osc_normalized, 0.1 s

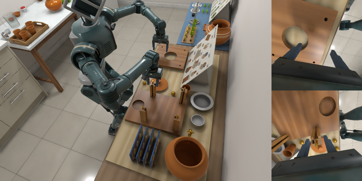R 419 -232 164, 0 0 -100, -97 24 0, 46. L 456 203 85, 1 0 -100, -97 23 -1, 96. Base. Camera 468 -919 955, -14 62 -78, 99 11 -9

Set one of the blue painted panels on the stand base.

[-0.010, -0.043, 0.141, 0.000, 0.000, 0.000, 0.17, 0.000, 0.000, 0.000, 0.000, 0.000, 0.000, -0.75, 0.000, 0.000, 0.000]
